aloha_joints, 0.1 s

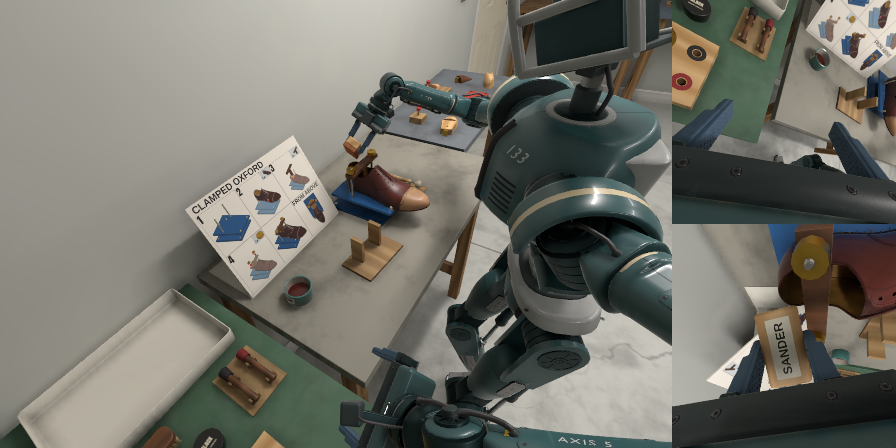R joints 21 60 -5 108 -104 78 128, 494 -350 1060, 51 34 -79, -85 36 -39, 43. L joints 54 121 -74 122 -35 37 -38, 332 412 1077, 56 -48 -68, -29 -88 38, 110. Torso joints 469. Base. Camera 272 640 1634, 23 -71 -66, -97 -23 -9
[0.950, 2.106, -1.299, 2.135, -0.617, 0.654, -0.660, 1.00, 0.360, 1.051, -0.080, 1.892, -1.820, 1.362, 2.234, 0.39, 0.469, 0.000, 0.000, 0.000]

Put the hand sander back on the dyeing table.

[0.950, 2.107, -1.299, 2.136, -0.617, 0.654, -0.661, 1.00, 0.602, 1.023, -0.322, 1.696, -1.971, 1.448, 1.976, 0.30, 0.469, 0.000, 0.000, 0.000]
